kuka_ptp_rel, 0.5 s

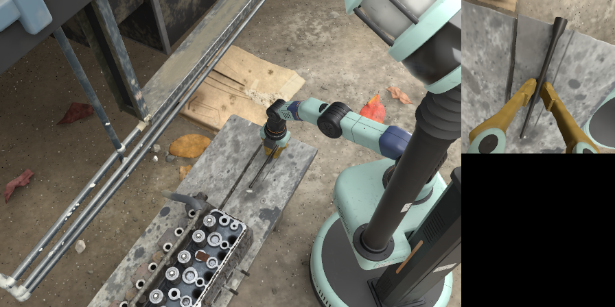R joints -36 90 37 1 49 -102, 394 243 338, 5 5 -100, -68 -73 -7, 10. Torso joints 326. Camera -350 468 1484, 56 -6 -83, -22 -97 -7

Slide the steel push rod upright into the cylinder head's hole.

PTP_REL {A1 -0.70, A2 -1.22, A3 0.56, A4 -0.03, A5 2.39, A6 3.42}
GRIP(0.5)
